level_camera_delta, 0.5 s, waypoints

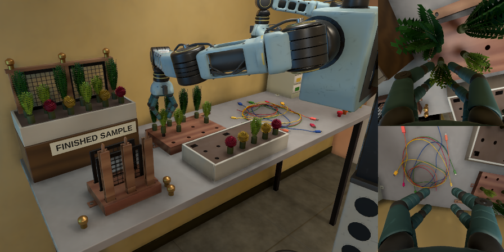R 308 250 1305, 0 100 0, -69 0 -73, 39, tips 19 -28 131, 19 27 131, -19 27 131, -19 -27 131. L -101 423 1046, 0 100 0, 93 0 37, 23, tips 19 20 131, 19 -19 131, -19 -21 131, -19 18 131. Base. Camera 552, 0 41 91, 100 0 0

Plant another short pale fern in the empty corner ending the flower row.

R500500500500500500501t500500500i500500500m500500500r500500500 L544449451500499500484t500496499i500507498m500505498r500494498 B500500500
